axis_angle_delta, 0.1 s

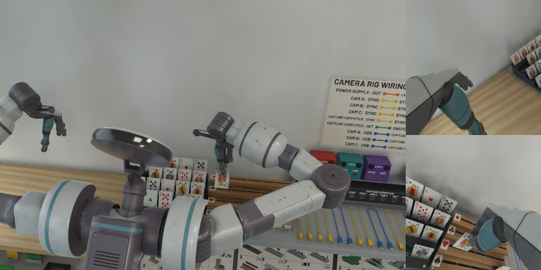R 625 -218 195, -12 -6 -99, 98 -15 -11, 0, tips 21 51 153, 25 68 155, 9 54 87. L 490 451 305, 0 0 -100, -100 0 0, 119, tips 21 14 152, 30 -130 154, 6 -130 154. Camera -953 -417 1117, 88 16 -44, 20 -98 4

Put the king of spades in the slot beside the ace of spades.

right position: 0.1 -5.7 -1.1; rotation: -0.20 0.98 0.00 1.6; gripper: 0.0; thumb: 0.1 0.4 -0.1; index: 0.1 -0.3 -0.1; middle: 0.0 0.0 0.0
left position: 0.0 0.0 0.0; rotation: 0.86 0.41 0.29 0.1
